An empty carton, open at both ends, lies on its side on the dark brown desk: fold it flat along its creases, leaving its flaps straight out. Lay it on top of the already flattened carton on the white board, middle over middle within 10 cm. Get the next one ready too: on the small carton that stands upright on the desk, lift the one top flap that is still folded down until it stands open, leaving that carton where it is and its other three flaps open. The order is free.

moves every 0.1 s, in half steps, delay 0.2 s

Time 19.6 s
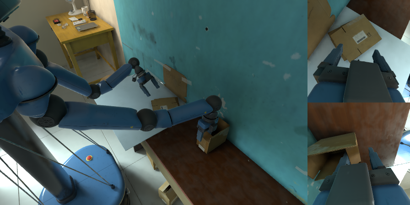C542 R553701401491599494417489446049e481640382 L487694495551577461439500420094e391673478

hold
hold
hold
hold
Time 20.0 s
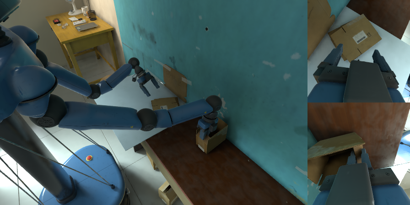C542 R553701401491599494417489446019e481640382 L487694495551577461439500420094e391673478

hold
hold
R500500500500500500487
R500494500
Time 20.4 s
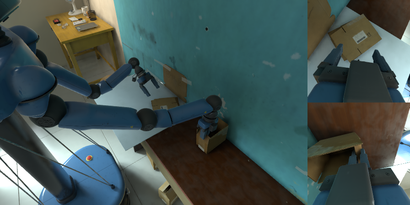C542 R553701401491599494417489446013e482640382 L487694495551577461439500420094e391673478

R500496500
R501488502
R501482502502500499500
R501488502505500493500
